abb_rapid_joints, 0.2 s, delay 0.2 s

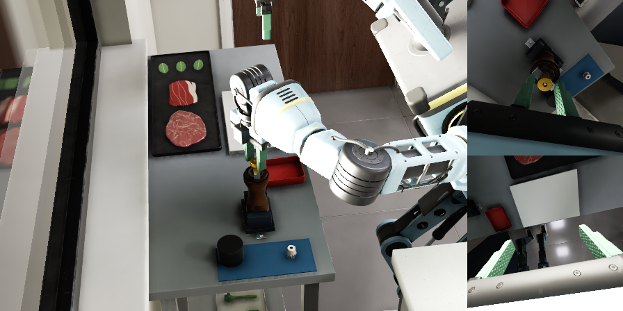R joints 159 45 -98 96 -60 106 -126, 465 -247 319, 1 0 -100, 0 -100 0, 110. L joints 135 27 -91 88 104 -97 -87, 536 122 182, -1 -1 -100, -52 85 0, 33. Torso joints 373. Camera 656 1341 1235, -4 -76 -65, -99 10 -5
T_ROB_R: MoveAbsJ [158.9,45.1,-97.9,96.2,-60.1,106.2,-126.3], vmax, fine, tool0;
T_ROB_R: g_MoveTo 110.0;
T_ROB_L: MoveAbsJ [134.9,27.3,-90.5,88.5,104.0,-96.7,-86.7], vmax, fine, tool0;
T_ROB_L: g_MoveTo 33.4;
Set_torso [373.4];

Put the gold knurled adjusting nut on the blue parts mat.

T_ROB_L: MoveAbsJ [132.4,27.4,-86.8,88.7,101.5,-99.0,-138.3], vmax, fine, tool0;
